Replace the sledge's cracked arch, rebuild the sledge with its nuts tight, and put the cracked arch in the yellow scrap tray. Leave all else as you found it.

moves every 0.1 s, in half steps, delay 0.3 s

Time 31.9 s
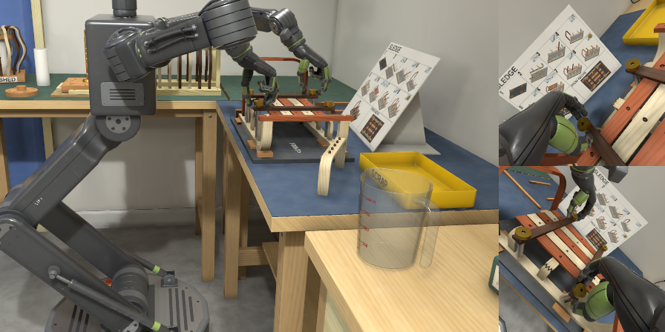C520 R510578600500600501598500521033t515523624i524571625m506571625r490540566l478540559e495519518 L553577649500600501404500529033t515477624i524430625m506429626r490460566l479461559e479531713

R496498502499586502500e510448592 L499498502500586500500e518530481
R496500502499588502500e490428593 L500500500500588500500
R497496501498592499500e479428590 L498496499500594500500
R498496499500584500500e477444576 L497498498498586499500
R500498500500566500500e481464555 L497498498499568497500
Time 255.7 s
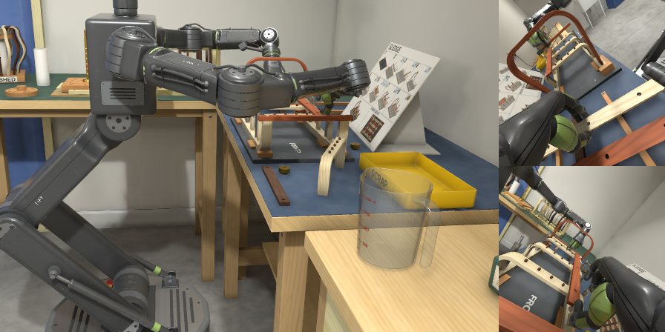C520 R552581597491586549487450585024t517519606i516574607m506543574r490541566l479539559e499556515 L522599707499600499482501598021t515472624i524437626m506436625r490458556l478458551e448552739

hold
hold
hold
R497490498 Lt502490498i499505499m500504499
R492480494 Lt499500500i500501500m500501500
R488472492 Lt500502500i500498500m500498500
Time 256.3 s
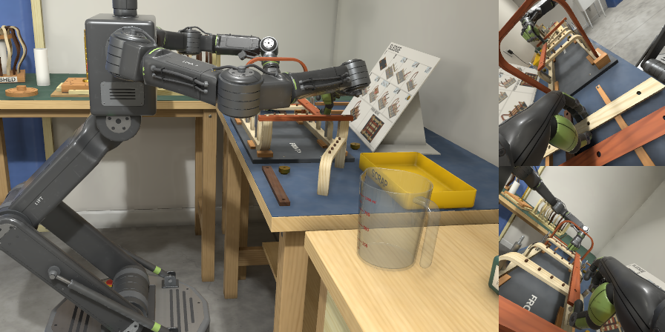C520 R552581596491586550487450585024t517519606i516574607m506543574r490541566l479539559e499556515 L522605707499600499482501598021t515472624i524437626m506436625r490458556l478458551e448555739

R487470491 L498496499t500504500i500496500m500496500
R487468491 L498472499t500507500i500490500m500492500r500501502l500501501
R485468490 L498444496501498498500t500505500i500492500r500503503l501503503
R485466490e494480488 L502420487501490498500t500502500i499496500r500501506l500501504
R485466490 L506406477500482500500t501499500r500501504l501501503
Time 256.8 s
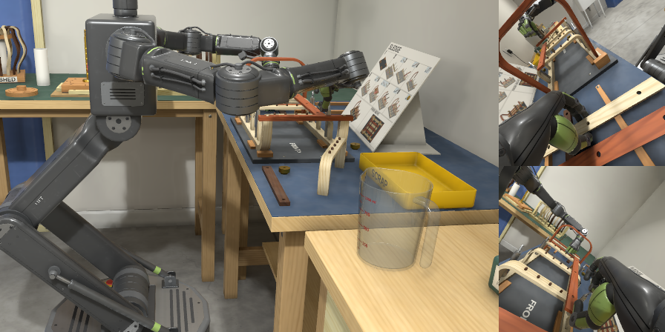C520 R550574595491586549487450585024t517519606i516574607m506543574r490541566l479539559e497554512 L522603707499600499482501598031t514477625i524431626m507431625r490458556l478459551e448554739

R485466490 L508400467499472502500r500500503l501500505e502466501
R487468491 L512400457500464500500r500500502e501462503
R488468489498500499500 L514404454498460499500r500500502l500500504e507462497
R485470487496502499500 L516406453498460499500r500500502l500500502e505464496
R481468485493506500500 L514408451498458499500r500500502
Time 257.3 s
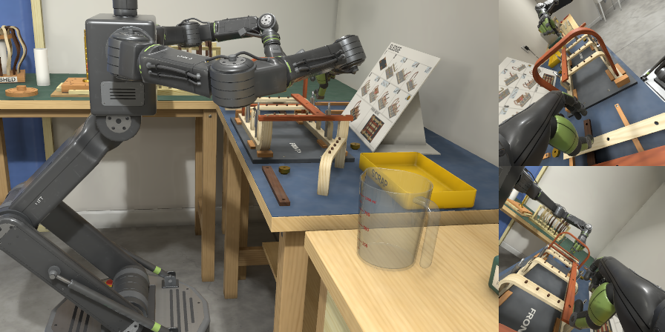C520 R547565592491586549487450585024t517519606i516574607m506543574r490541566l479539559e495549509 L525579701499600499462500592037t515479625i523427626m507427626r490460563l479461558e448546740

R478470483490508500500 L515410447498458499500r500500502
R478476483487510498500 L516416441498458499500
R478482483482512498500 L518426435498456499500
R479486481480514498500 L522446423498454499500
R479488481477514499500 L523468409500454500500
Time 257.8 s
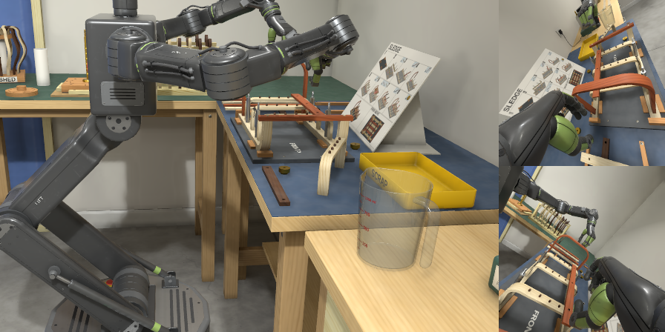C520 R542558588495590543491457590024t517519606i516574607m506543574r490541566l479539559e491544504 L530555687501600498429502571036t515479625i523427626m507427626r490460566l479461560e452535737

R481492482477514499500 L524492405500456500500e549460456
R482494483478514500500 L524512405499458497500e550464452
R481494485480514501500 L524536412499458497500
R481494485479514502500 L524554419498458499500
R485496487479514502500 L521570427498460499500
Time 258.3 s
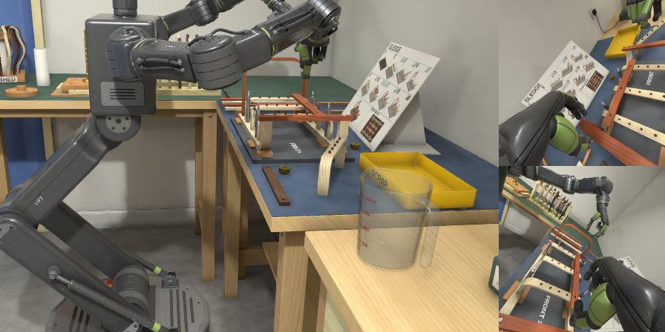C520 R537556582500597523503477597024t517519606i516574607m506543574r490541566l479539559e486538500 L537549663503600499407503536036t515479625i523427626m506427626r490460566l479461560e464524726

R485496490482512502500 L519576433499462497500
R487496491484508501500 L519578438499462497500
R488496492487508501500 L518574442499464497500e550516435
R492498494490506500500 L513558456499472497500e538514444
R492498497494504501500 L507540468498480499500e528512456
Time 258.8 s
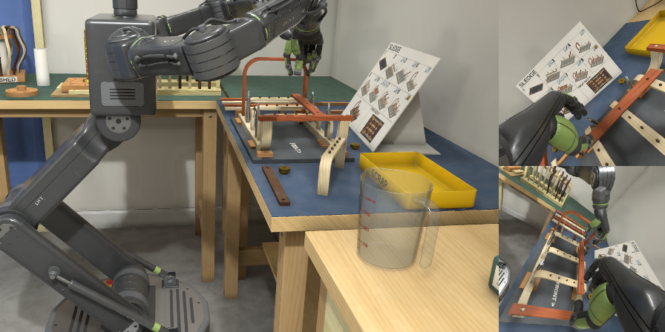C520 R534556578500600505515495599024t517519606i516574607m506543574r490541566l479539559e485534499 L543568642504600501400504499036t515479625i523427626m506427626r490460566l479461560e480526710

R494496501497502501500 L503520485
L499506497500498500500
hold
hold
R497498501 L498508503
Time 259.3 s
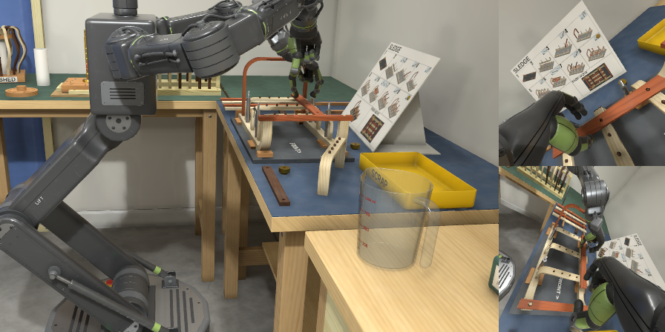C520 R533555576499600501519500598024t517519606i516574607m506543574r490541566l479539559e484533499 L546577635505600501402505483036t515479625i523427626m506427626r490460566l479461560e486528701

L498522503
L498526503
L496522502
L497512501
hold
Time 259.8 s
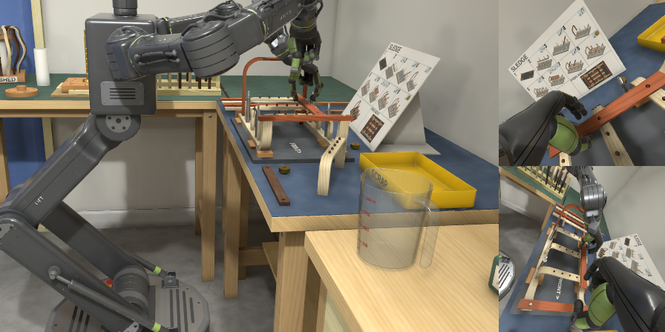C520 R533555576499600501519500598024t517519606i516574607m506543574r490541566l479539559e484533499 L546582635505600501402505483036t515479625i523427626m506427626r490460566l479461560e486530701

L497498501
hold
Lt500493500i500508500m500507500
L498498503500498500500t500487500i500514500m500513500
Lt500488500i500513500m500513500
Lt500498499i500502499m500503499
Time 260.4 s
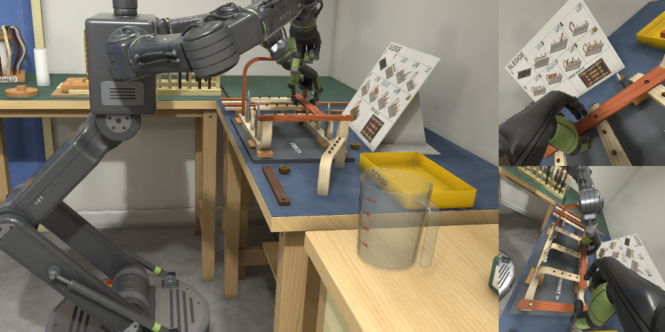C520 R533555576499600501519500598024t517519606i516574607m506543574r490541566l479539559e484533499 L546584635505600501401505484033t515477625i523429626m506429626r490460566l479461560e487531701

Lt501492497i499505497m499503497r500500499l500500499
Lt501484495i499508497m499506497r500500497l500500497
Lt502479493i498511496m499509496l501500497
Lt502480494i498511497r500500497
L499494502r500500497l501499498
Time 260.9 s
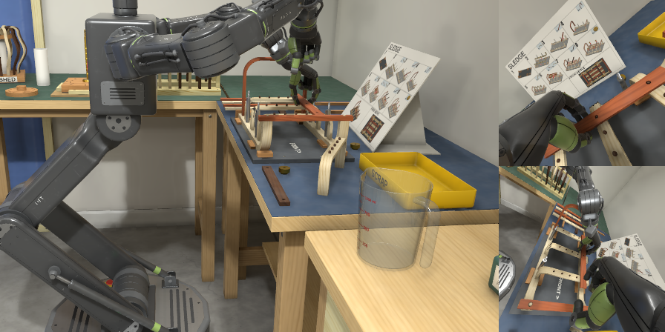C520 R533555576499600501519500598024t517519606i516574607m506543574r490541566l479539559e484533499 L546584635505600501402505483022t515473625i524436626m506436625r490460564l478461558e487531701

L499486502l500500498
L497474501r500500497l500500498
L497464501l500500498
L499462502m500508497r500499497l500499498
L499476502
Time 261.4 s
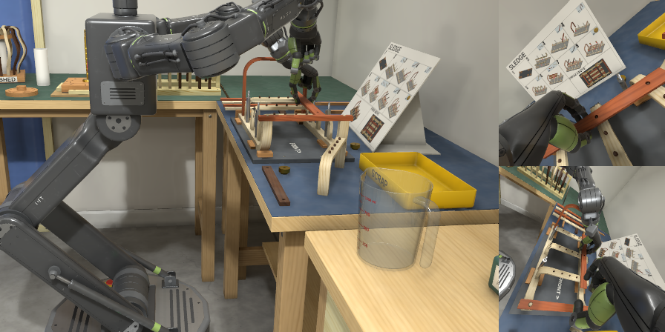C520 R533555576499600501519500598024t517519606i516574607m506543574r490541566l479539559e484533499 L546582635505600501402505483021t515472624i523436626m506436625r490460561l479460555e487531700

Ll500499498
L496498502r500499499
hold
L499494502498504499500
L502480494498520499500r499499499l500499499e494490505
L503464488500538500500
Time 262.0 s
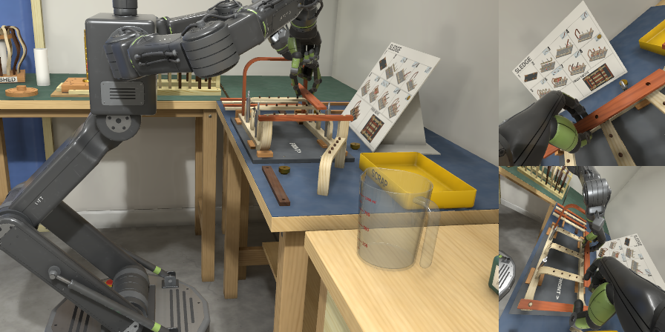C520 R533555576499600501519500598024t517519606i516574607m506543574r490541566l479539559e484533499 L546576635505600501402505483021t515472624i523436626m506436625r490459557l478459552e486528700

L503448495500552500500
L503438509497562501500
L496438534497564501500
L488442557499560502500
L481444574499556502500
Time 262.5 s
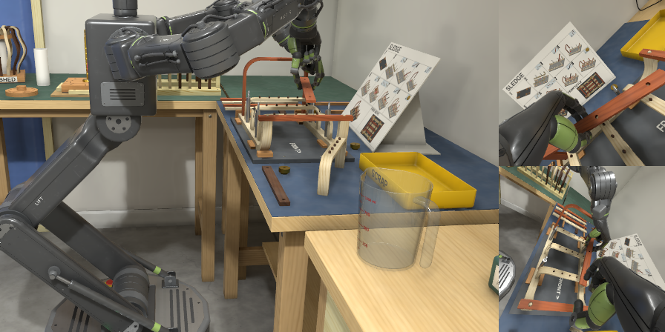C520 R533555576499600501519500598024t517519606i516574607m506543574r490541566l479539559e484533499 L547568633504600499401504515021t515472624i523436626m506436625r490458556l478458551e482526706

L473448581499550502500
L469452588500546500500e460510548
L468458589500546500500e462508542
L466466596499546502500e466510535
L466478596499544502500
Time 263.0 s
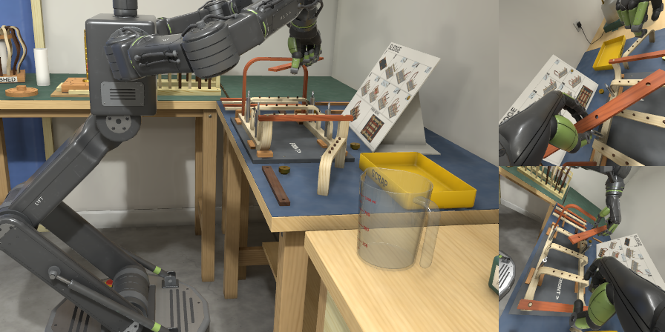C520 R533555577499600501519500598024t517519606i516574607m506543574r490541566l479539559e484533499 L543553650502600496421504562021t515472624i523436626m506436625r490458556l478458551e472529721

L466492598501544503500
L467508594502544501500
L473542581502540501500
L481574567501532503500
L488600550502524504500e481542516
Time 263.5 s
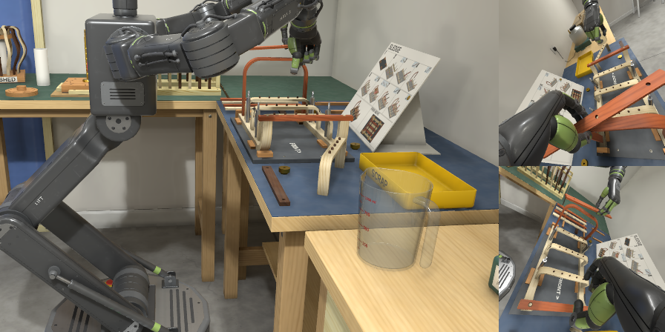C520 R533555577499600501519500598024t517519606i516574607m506543574r490541566l479539559e484533499 L534547676499600495454504588021t515472624i523436626m506436625r490458556l478458551e464534729

L492612536502518501500
L496618527502514501500
L497616522502510501500
L498614518502510501500
L499608516500508500500e498536499
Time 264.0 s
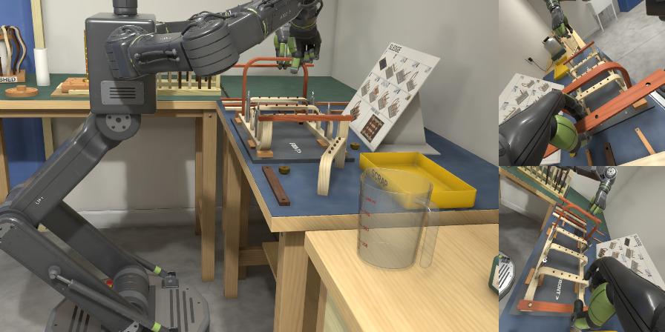C520 R533555577499600500519500598024t517519606i516574607m506543574r490541566l479539559e484532499 L530571691497600496477503597021t515472624i523436626m506436625r490458556l478458551e460546733

L498590511500504500500
L497564505
L497544501
L498530499
L498514499
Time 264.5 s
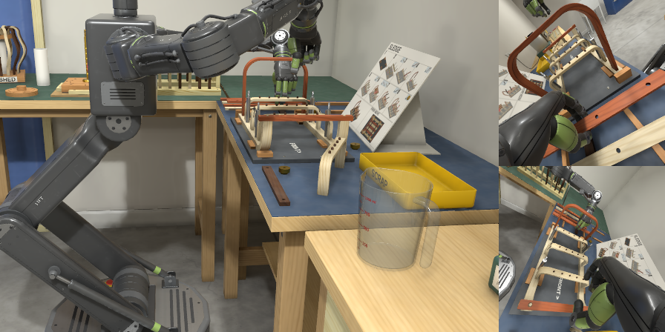C520 R533555577499600500519500598024t517519606i516574607m506543574r490541566l479539559e484533499 L530600696495600497483503599021t515472624i523436626m506436625r490458556l478458551e459556733

hold
Lt500480494m500506499r500499500
hold
L497506501502502501500
Rt500498504i500503506m500500505
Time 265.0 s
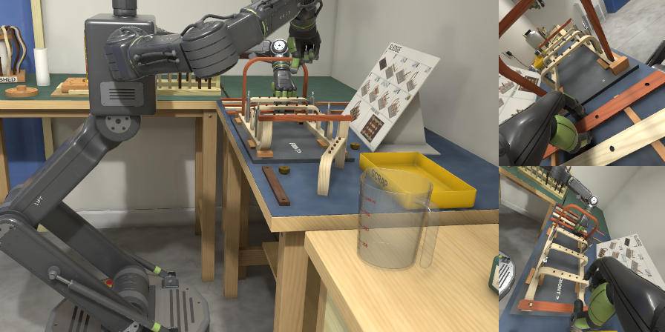C520 R532555576499600501519500598024t517519606i516574607m506543574r490541566l479539559e484533499 L530605695496600496483503599021t515472624i523437626m506437624r490458556l478458551e458558733

Rt502491513i501513515m499505523
Rt501480517i503524516m499527543
Rt499473511i506524508m500552543
Rt498479503i506512502m501554524
Rt498489499i504506499m501536506
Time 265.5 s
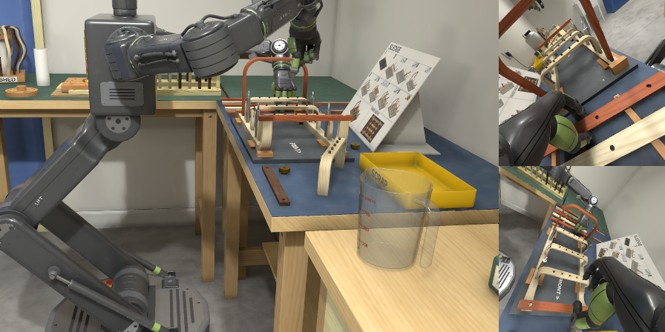C520 R533555577499600501519500598037t518513616i516585620m505545591r490541566l479539559e484533499 L530605696496600497484503599021t514472624i523437626m506437624r490457556l478458551e459558733

Rm501516500
hold
hold
R498504513500498500500t500505501i500492501m500494499 L497506501501498503500t501485496i499508498m500504500
R498512528500494500500t500511501i500483501m500488499 Lt500495499i500503499m500502500
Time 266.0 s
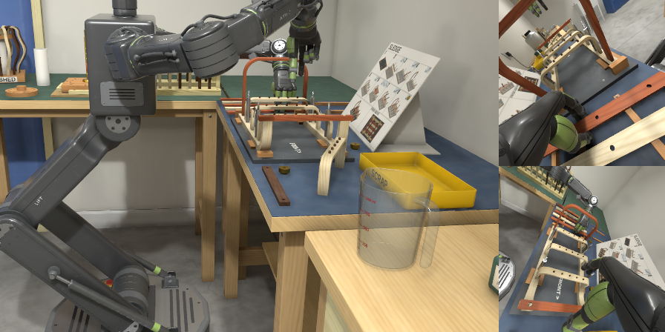C520 R533555577499600501519500598096t515488623i523605624m506606626r490541566l479539559e484533499 L530605696496600497484503599021t514472624i523437626m506437624r490457556l478458551e459558733

R499520540500492500500t500515501m500488500e519498518 Lt500501500i500499500m500499500
R498522549501490498500t500513500i500487500m500487500e523498523 L497502501t500503500i500496500m500497500
R496524555503488499500t499512500i500487500m500487500e528502529 L497480501t500504500i500494500m500494501
R496528558503488499500t499513500i500487500m500488500e530508530 L497454501t500508500i500489500m500487502r500502503l500502503
R496528558503488499500t500512500i500495500m500488500e531506533 L493424503501492498500t501505500i500492500m500491501r500502506
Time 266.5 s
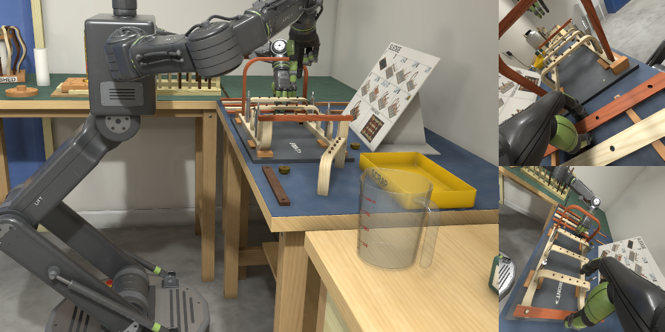C520 R533558582499600500515500599079t516499624i523590625m506595625r490541566l479539559e487533502 L530605695496600496483503599023t514475625i524437626m506437624r490457556l478458551e459558733

R496528558503488499500i500496500m500495500 L485406507501482498500r500502506l501502506
R496528558503488499500t500502500m500495500 L478400511503472499500t500499500r500500502l501500504
R496526558503488499500t500499500i501500500m500499500 L475402515503464499500r500500502l501500502
R496526558503488499500t500504499i500498500m500496499l500500499 L473404518501460498500r500500502l500500502
R499528558503488499500t500502500i500499500m500499500l500501500 L472404520501458498500e453462519
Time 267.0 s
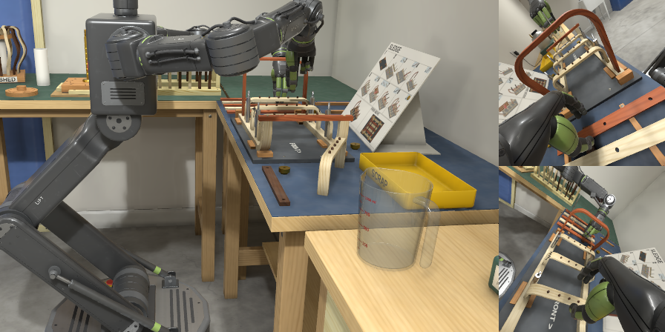C520 R532567599499600502502498600044t515518624i523575625m506577625r490541566l479539559e497535512 L528589697496600497474502597041t515482625i524425626m507425625r490460562l478460556e454550737

R499526555503488499500t500506499i500497500m500497500e527510545 L471406517503456499500r500500502l500500502e455462515
R497526554503488499500t500499500i500501500m500500501l500500501e524508546 L471406517503456499500r500500502
R497522547501490498500t500499500i500501500 L473410515503458499500
R498520538501492498500m500501500 L475416515503460499500l501501501
R500514529503494499500 L479430512502468501500
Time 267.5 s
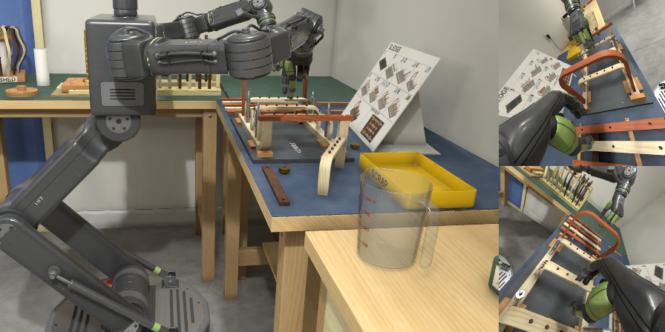C520 R532575616498600504491496599037t515522624i524573625m506573625r490541566l478539559e504538524 L521563702499600499439500579040t515481625i524425626m507425625r490460565l478460559e442541742

R498510520503494499500 L484450506500478500500
R498504511 L492474502500488500500
R499500502500500500500
hold
R498498496 L498498496
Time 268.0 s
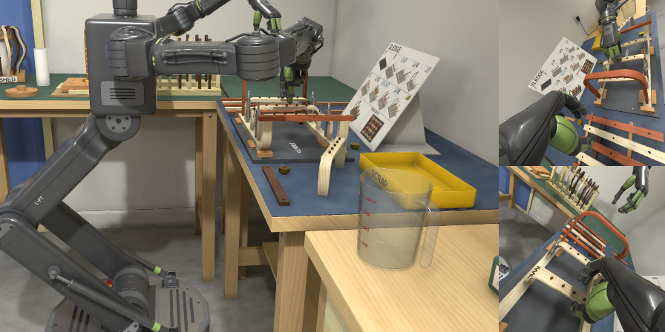C520 R532579625498600505484494599039t515520624i524574625m506574625r490541566l478539560e507540531 L516546706500600499419500559040t515481625i524425626m507425625r490460566l479461560e439536742

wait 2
L498496496
R499496494 L499496494
L500498493
R498498496 L499498494
hold
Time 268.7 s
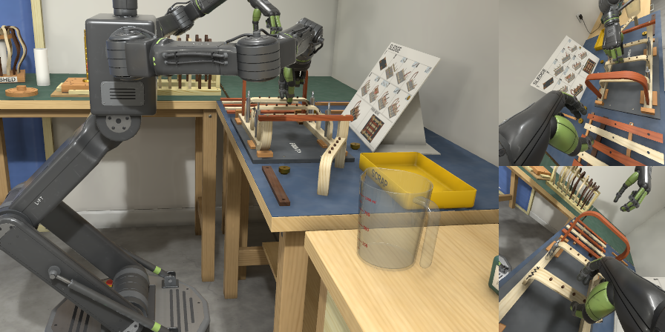C520 R532579625498600505484495599039t515520624i524574625m506574625r490541566l478539560e507540531 L516545706499600500418500558040t515481625i524425626m507425625r490460566l479461560e439536742

hold
R498512499
R498524499
R497528498
R497524498501500498500
R498514499
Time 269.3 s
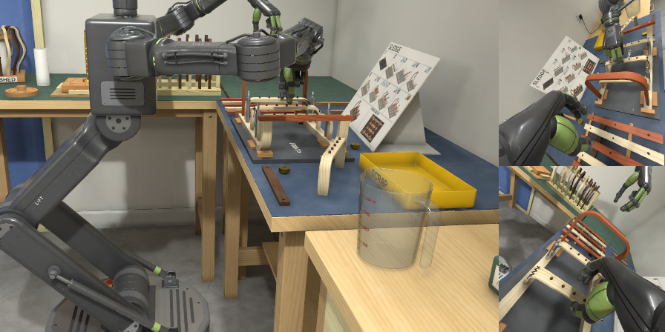C520 R532581625498600505484495599039t515520624i524574625m506574625r490541566l478539560e507542531 L516545705499600500418500558040t515481625i524425626m507425625r490460566l479461560e439536742

hold
hold
hold
Rt500511500i500489500m500488500
hold
Rt500511500i500488500m500488500
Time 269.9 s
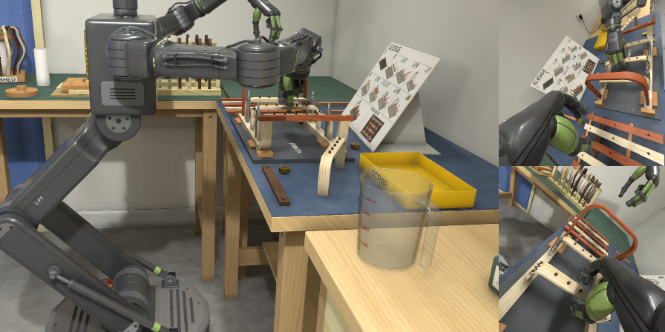C520 R532586625499600506484494599039t515520624i524574625m506574625r490541566l478539560e507544530 L516545705499600500418500558040t515481625i524425626m507425625r490460566l479461560e439536742

R498498496i500495500m500498500
Rt500504498i500499499m500498498l501500499
Rt501514495i499495497m500494496r500500498l501500498
Rt503523492i498490496m499489495r500500497l501500497
Rt503524491i498489496m499488495
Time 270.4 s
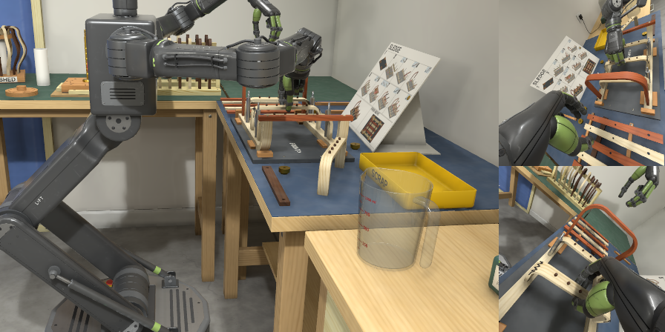C520 R532586625499600506484494599021t515528625i524563626m506564626r490541566l478539560e507544530 L516545705499600500418500558040t515481625i524425626m507425625r490460566l479461560e439536742

Rt503523492i498488497r500500497l501500497
Rr500500497
Rl500500498
Rr500500497l500500498
hold
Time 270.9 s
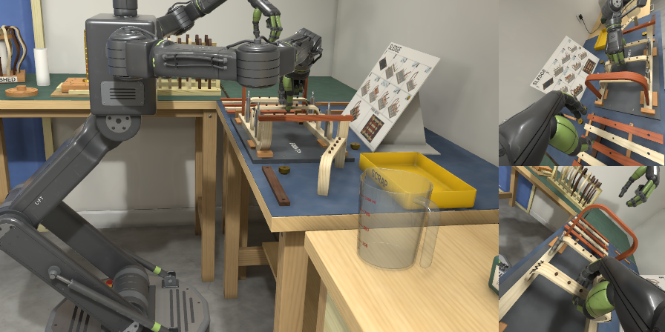C520 R532586625499600505484494599018t515530624i523564625m506564625r490540562l479539556e507544530 L516545705499600500418500558040t515481625i524425626m507425625r490460566l479461560e439536742

Rt502523492r499501497l500501498
hold
hold
R498494499r500501499l500501499
R498486499
R499480497e501484503
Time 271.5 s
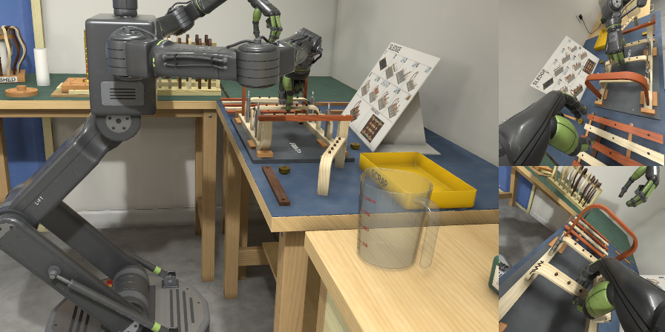C520 R532586625499600506484494599019t515530624i523563625m506563625r490541557l479540552e507544530 L516545705499600500418500558040t515481625i524425626m507425625r490460566l479461560e439536742

R499480497r500501499l500501499
R499478497
R498470499
R498472499
hold
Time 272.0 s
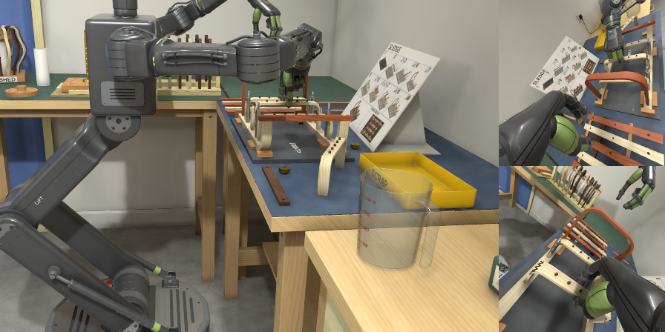C520 R532582625499600506484494599019t515530624i523563625m506563625r490542556l478542551e507541530 L516545705499600500418500558040t515481625i524425626m507425625r490460566l479461560e439536742

R498494496
hold
hold
R503466499500504500500
R511436502500512500500
R528426509500532500500
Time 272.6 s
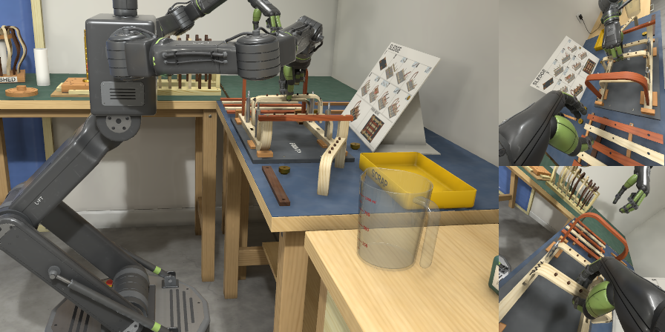C520 R532578625499600506484494599019t515530624i523563625m506563625r490542556l478542551e507539531 L516545705499600500418500558040t515481625i524425626m507425625r490460566l479461560e439536742

R546434517499552502500e498444520
R559446521499564502500e496440524
R563456521500568500500e495446528
R563466524500570500500e496450538
R562476526500570500500e496452548
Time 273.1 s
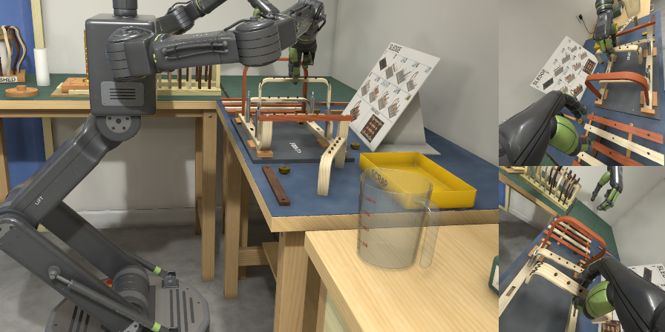C520 R540563628499600505513495599019t515530624i523563625m506563625r490542556l478542551e507527535 L516545705499600500418500558040t515481625i524425626m507425625r490460566l479461560e439536742

R562488526500572500500e498458557
R564500527501574498500e500466568
R561520520501570498500e500480570
R561538513500570500500e501494576
R559552506500568500500e504508576
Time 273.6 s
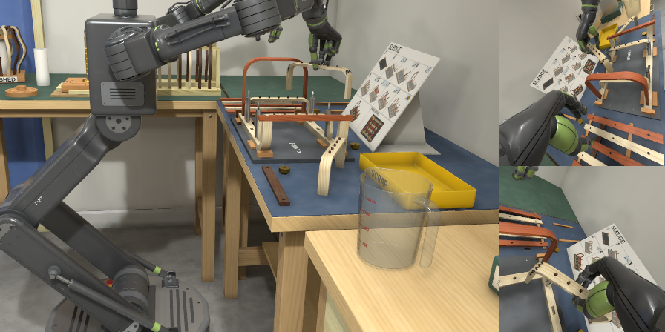C520 R556557634501600504567497574019t515530624i523563625m506563625r490542556l478542551e506517545 L516545705499600500418500558040t515481625i524425626m507425625r490460566l479461560e439536742

R552566502500564500500e507522575
R544580496500558500500e507536571
R535586495501552498500e508546566
R519580496501538498500e506544548
R505568496500520500500i499488496m500489497r500501500
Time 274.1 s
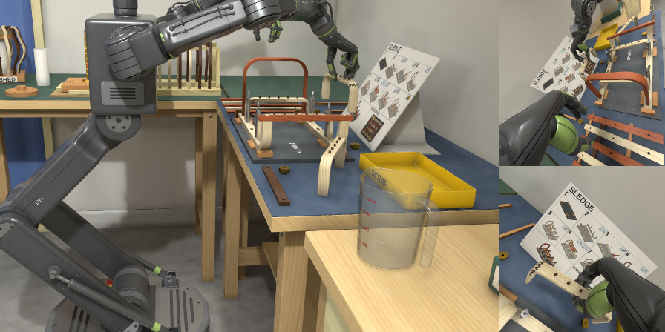C520 R574570638503600503599497514019t515530624i523563625m506563625r490542556l478542551e507518568 L516545706499600500418500558040t515481625i524425626m507425625r490460566l479461560e439536742

R498550496500508500500
R498536496
R497518498
hold
hold
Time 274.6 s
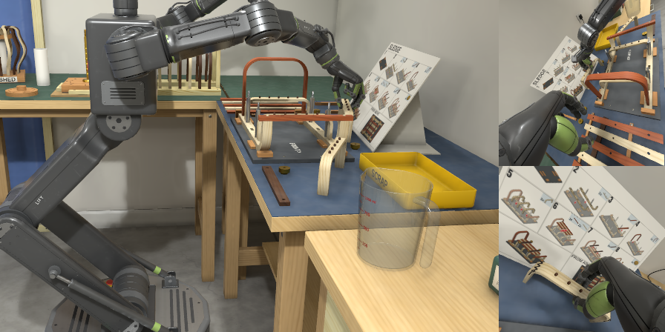C520 R578589638503600503599497490018t515530624i524563625m507563626r490543556l478542551e509527574 L516545705499600500418500558040t515481625i524425626m507425625r490460566l479461560e439536742

Rt501512497i499494498m499494498
R499500497500498500500t499500500i500499500m500499500
Rt500498500i500502500m500502500
R499494497500502500500t500497500i500505500m500505500
R498474496t500491500i500511500m500512500r500499502l500499501
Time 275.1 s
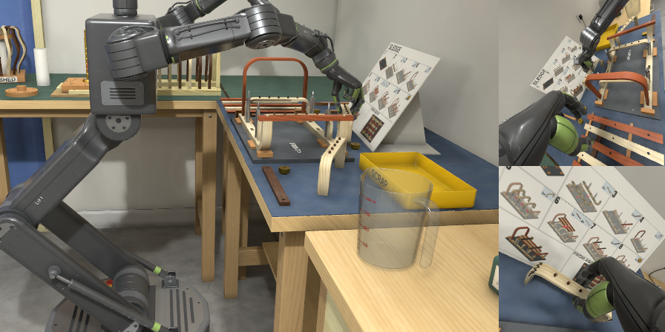C520 R578590638504600503599497490019t515529624i524563625m506563626r490543556l478542551e509527574 L516545706499600500418500558040t515481625i524425626m507425625r490460566l479461560e439536742

R496450492t501489500i500511500m500512499r500497504l501497503
R492436465500502500500t501493500m500507499r500499505l500499504
R488436433500504500500r500499503l500499503e494450442
R484448407500506500500r500500502l500501504e491448418
R479464389500506500500r500500502l501499504e489460403
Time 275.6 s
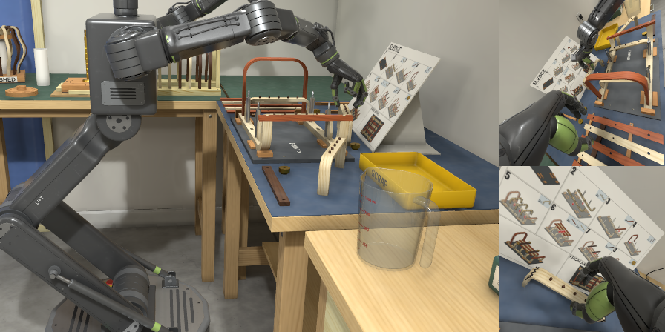C520 R577582635504600502599497489044t515518624i524576625m507576625r490541560l478540554e508523571 L516545706499600500418500558040t515481625i524425626m507425625r490460566l479461560e439536742

R477478385500506500500r500500502l501499504e484472399
R476484387497508501500r500500502e479480403
R473486384497508501500r500500502e474484404
R473490384499508502500r500500502e467490402
R470496385499508502500e462496406
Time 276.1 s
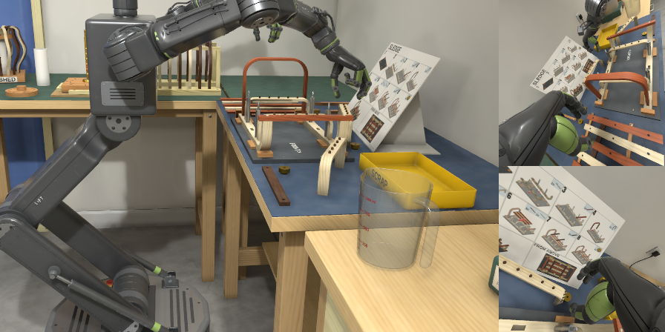C520 R572573606505600501598496483044t515517624i524576625m507577625r490541563l479539559e504512545 L516545705499600500418500558040t515481625i524425626m507425625r490460566l479461560e439536742

R470498385497508501500r500499501e459502408
R469502386497508501500r500499501e455510411
R469510386500508500500e451518413
R468522388500508500500e452540411
R468528391497508501500e453554417
